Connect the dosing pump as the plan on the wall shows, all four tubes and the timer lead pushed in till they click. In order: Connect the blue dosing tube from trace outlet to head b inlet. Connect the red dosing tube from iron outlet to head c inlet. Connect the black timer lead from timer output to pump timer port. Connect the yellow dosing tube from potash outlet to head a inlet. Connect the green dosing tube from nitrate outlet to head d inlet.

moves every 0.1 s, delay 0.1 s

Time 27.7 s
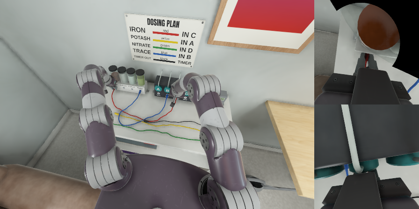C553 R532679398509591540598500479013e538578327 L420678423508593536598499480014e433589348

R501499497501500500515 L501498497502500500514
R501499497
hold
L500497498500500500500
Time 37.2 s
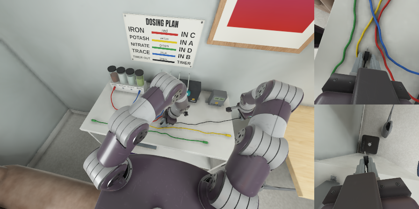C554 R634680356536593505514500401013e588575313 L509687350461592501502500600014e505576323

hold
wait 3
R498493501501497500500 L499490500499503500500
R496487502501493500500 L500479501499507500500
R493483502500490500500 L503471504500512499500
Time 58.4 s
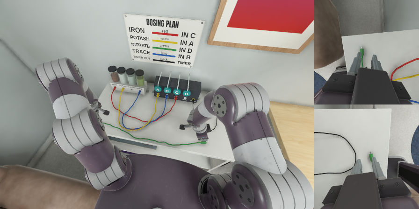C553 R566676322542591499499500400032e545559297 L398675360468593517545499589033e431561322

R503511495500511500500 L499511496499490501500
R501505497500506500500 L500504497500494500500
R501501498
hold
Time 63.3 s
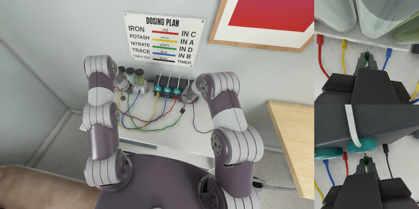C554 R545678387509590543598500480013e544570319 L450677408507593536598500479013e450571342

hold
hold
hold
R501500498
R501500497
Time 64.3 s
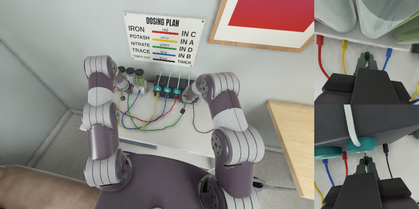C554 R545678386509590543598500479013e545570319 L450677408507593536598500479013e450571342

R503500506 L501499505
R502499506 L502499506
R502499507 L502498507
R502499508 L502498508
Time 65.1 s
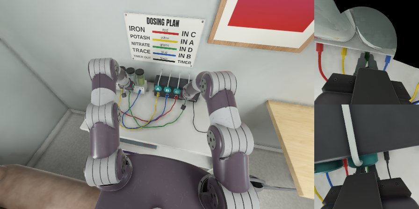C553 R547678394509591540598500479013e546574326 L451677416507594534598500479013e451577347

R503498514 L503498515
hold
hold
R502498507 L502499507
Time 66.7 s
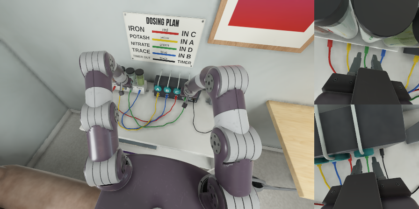C554 R546664387509591541598500480032e546561315 L450663409508593536598500479032e450563337

R515470478496500501500 L522469477
R517478471496500501500 L524477470498500500500
R514483466496500501500 L521482465
R509488471 L515487470
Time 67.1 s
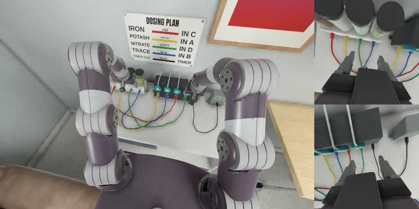C554 R552649375507593536598500480070e550547301 L459648396507593535598500479070e456548322

R505493482497500500500 L509492481498500500500
R502497492 L504497491
hold
hold
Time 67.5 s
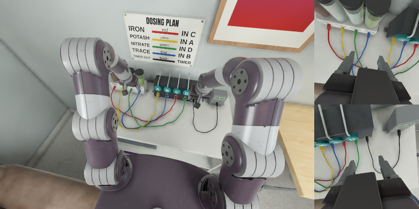C553 R554646370507594533598500480070e550545299 L462645390507594534598500479070e457545320

hold
hold
R501499498
hold
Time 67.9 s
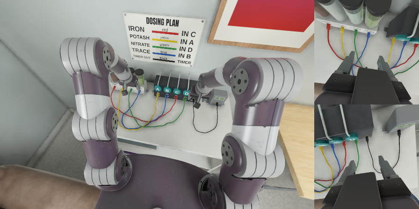C554 R554646369507594533598500480070e550545299 L462645390507594533598500479070e457545319

hold
hold
hold
hold
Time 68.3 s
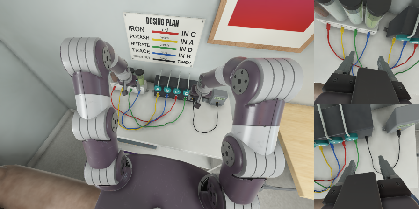C554 R554647369507594533598500480070e550545299 L462645390507594533598500479070e457545319

hold
hold
hold
hold
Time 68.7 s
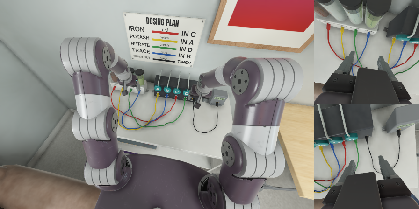C554 R554647369507594533598500480070e550545299 L462645390507594533598500479070e457545319

hold
hold
hold
hold
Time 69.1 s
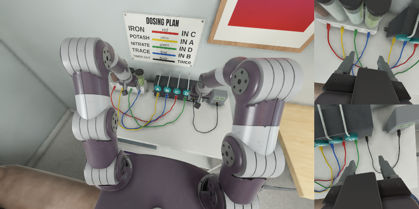C554 R554647369507594533598500480070e550545299 L462645390507594533598500479070e457545319

done
